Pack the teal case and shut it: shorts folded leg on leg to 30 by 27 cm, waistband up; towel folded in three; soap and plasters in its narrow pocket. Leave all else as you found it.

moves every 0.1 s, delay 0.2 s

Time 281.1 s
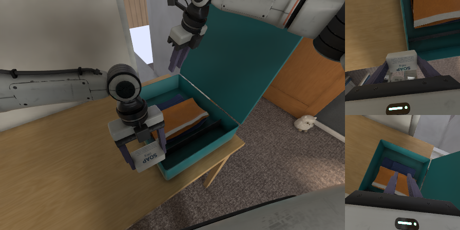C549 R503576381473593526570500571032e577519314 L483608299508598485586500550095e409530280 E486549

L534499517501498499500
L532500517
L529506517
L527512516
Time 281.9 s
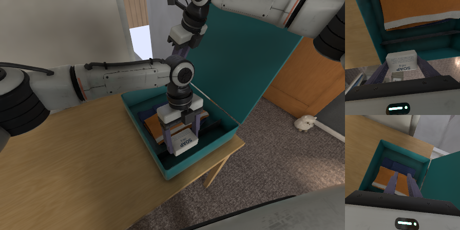C549 R503576381473593526570500571032e577519314 L510611313509598484585500552094e439536288 E486549

hold
hold
L500505500
L501512500e503502500
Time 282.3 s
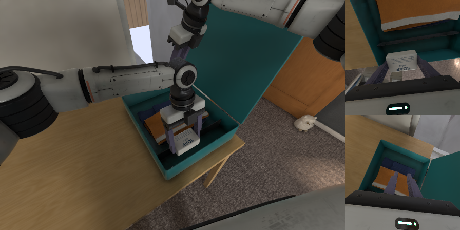C549 R503576381473593526570500571032e577519314 L512613314509598485585500552094e440537288 E486549

L501517499
L500520499
L500522500
L500522500
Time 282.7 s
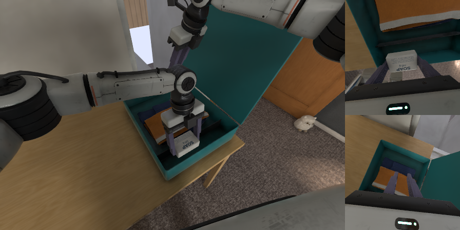C549 R503576381473593526570500571032e577520314 L512618314509598485585500552095e441539288 E486549

L500521500
L501521499
L500521500
L500521500
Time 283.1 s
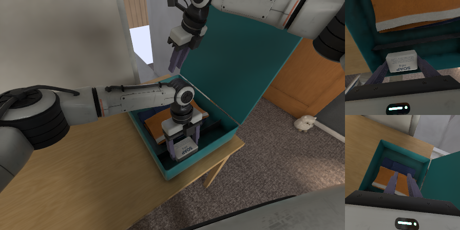C549 R503576381473593526570500571032e577520314 L512628314509598485585500552095e442545287 E486549

L500521500
L500520500
L500516500
L500510500
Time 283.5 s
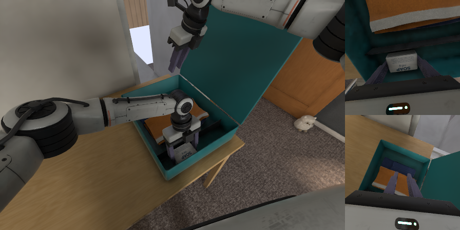C549 R503576381473593526570500571032e577520314 L512638314509598485585500552094e444551286 E486549

L500504500
hold
hold
L500500500e502496502
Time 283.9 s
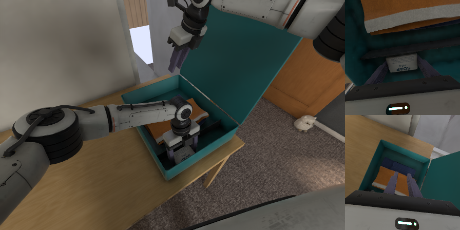C549 R503576381473593526570500571032e577520314 L512643314509598485585500552094e445554286 E486549

L500501500500499500518e500497501
hold
L500500500500500500500
hold
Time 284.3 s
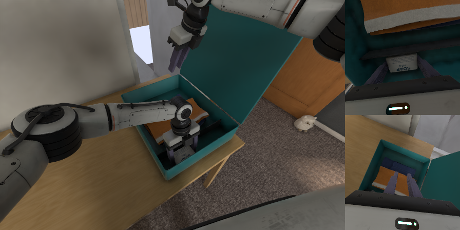C549 R503576381473593526570500571032e577519314 L512643314509598485585500553094e445552286 E486549

L500499500
L500491500
L499482501
L499475501
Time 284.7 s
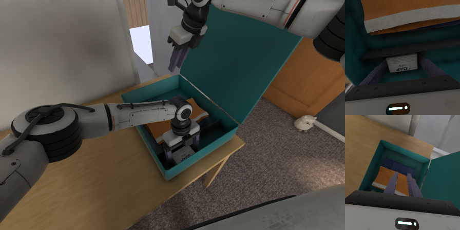C549 R503576381473593526570500571032e577519314 L512643314509598485585500553112e445552286 E486549

L499470501
L499467501
L499465501e494479502
L497464501e494476502
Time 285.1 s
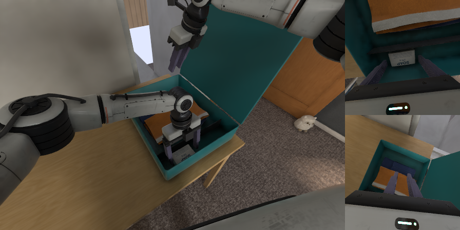C549 R503576381473593526570500571032e577519314 L512632314509599486585500553112e443547287 E486549

L496464500
L495468499
L493473499
L491481499501501501500
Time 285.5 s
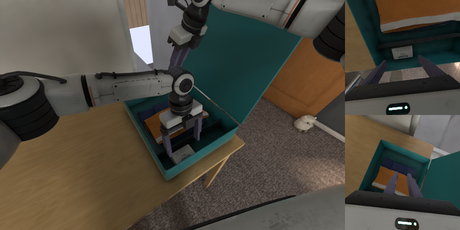C549 R503576381473593526570500571032e577519314 L510616315509599486585500553112e440537288 E486549

L491487499502502501500
L489489499502502502500
L488490498503502502500
L486490497503502502500
